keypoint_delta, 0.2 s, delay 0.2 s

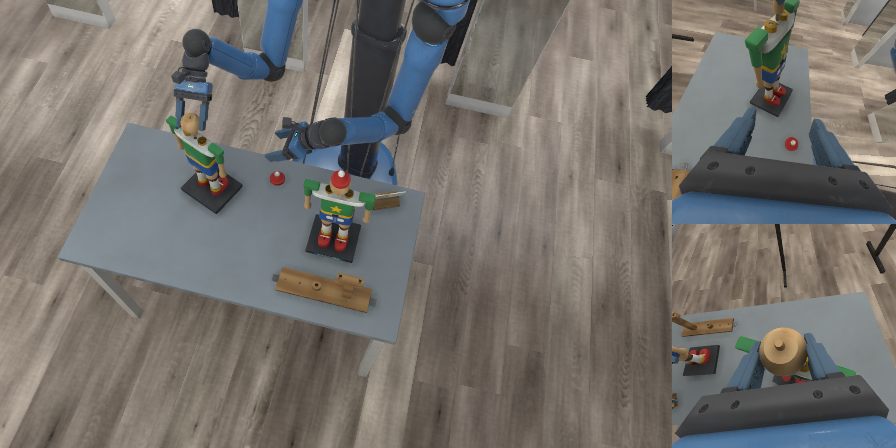R -348 1266 939, -11 69 -71, -99 1 16, 56. L -108 1319 912, -73 65 22, 29 0 96, 75. Base. Camera 1637, 5 89 45, 100 -5 0

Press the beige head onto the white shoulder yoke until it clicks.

R500501500490500502509500499 L479602532537510523504510536 B500500500
